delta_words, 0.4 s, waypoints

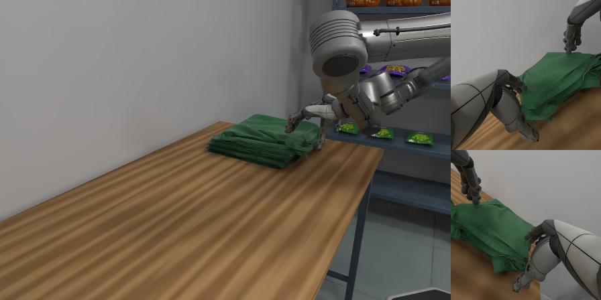R 360 366 1231, -29 94 17, -81 -34 48, 96, tips 10 -5 134, 25 107 136, 7 107 136, -11 107 131. L 262 366 1066, -26 94 21, 73 34 -59, 95, tips 10 4 134, 25 -107 136, 6 -106 136, -12 -107 131. Base. Camera 475, 0 36 93, 100 0 0

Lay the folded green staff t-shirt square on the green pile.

R left 5 down 39 away 4 tipaway 4 tipleft 6 open 2t500498500i500499500m499500500r500501500 L left 6 down 40 away 4 tipaway 4 tipleft 5 open 2t500501500i500500500m500499500r500500500 B500500500
